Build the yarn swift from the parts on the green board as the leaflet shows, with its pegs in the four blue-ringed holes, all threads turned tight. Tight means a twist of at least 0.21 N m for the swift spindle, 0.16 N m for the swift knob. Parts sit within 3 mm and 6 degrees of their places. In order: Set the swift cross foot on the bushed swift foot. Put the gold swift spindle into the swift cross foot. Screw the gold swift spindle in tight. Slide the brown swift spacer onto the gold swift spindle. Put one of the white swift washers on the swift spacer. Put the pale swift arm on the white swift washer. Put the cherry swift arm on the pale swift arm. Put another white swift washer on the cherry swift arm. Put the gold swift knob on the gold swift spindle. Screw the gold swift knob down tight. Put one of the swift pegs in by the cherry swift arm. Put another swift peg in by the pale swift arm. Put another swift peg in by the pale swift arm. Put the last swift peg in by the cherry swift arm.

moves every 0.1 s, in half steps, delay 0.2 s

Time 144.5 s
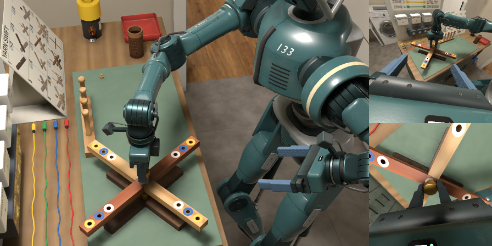C543 R472781493500600499515501599032e487735565 L546727453416539537545511589110e645755453

R500500500498612498500
R500500500498612498500e508522497
R500500498498604498500
R500500498498568498500
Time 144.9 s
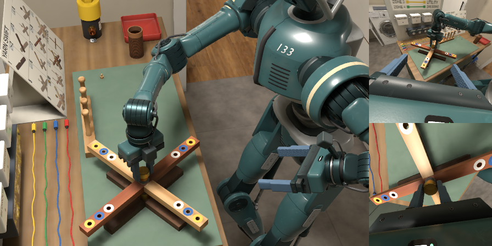C543 R472781493501600499582500557032e488738565 L545727453416539537545511589110e645755453

hold
hold
R500500500500500500500
hold
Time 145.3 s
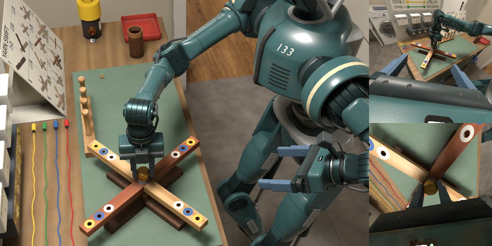C543 R472781492500600498599500511032e489740564 L546727453416539537545511589110e645755453

hold
R500500500500500500510
R500500500500500500508
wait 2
R500502500500492500500
